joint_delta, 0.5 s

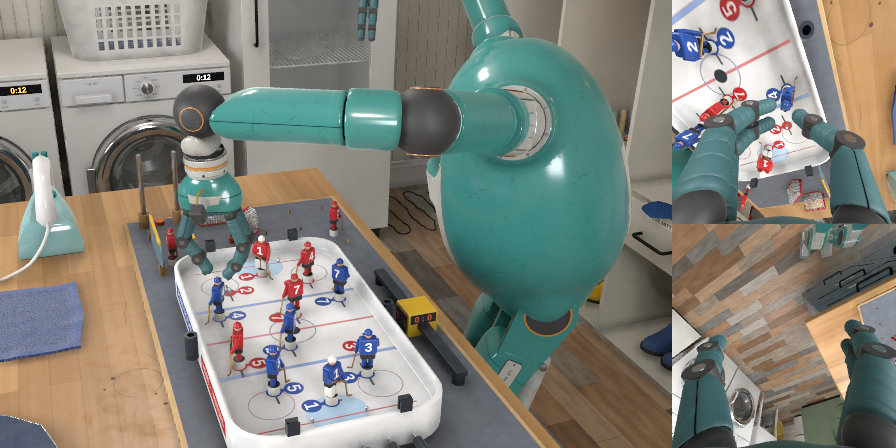R joints -21 123 71 108 -50 107 137, 310 -310 313, 1 0 -100, 0 100 0, 126, tips 0 -75 146, 12 74 147, -12 74 147. L joints 104 94 -92 78 -71 91 4, 452 523 138, -5 -2 -100, 100 -1 -5, 17, tips 0 18 145, 12 -16 147, -12 -17 146. Torso joints 467. Base. Camera 152 1571 718, 11 -90 -43, -99 -13 1

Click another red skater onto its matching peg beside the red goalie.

L528527545732506503687512t500506500i500493500m500495500 B500500500
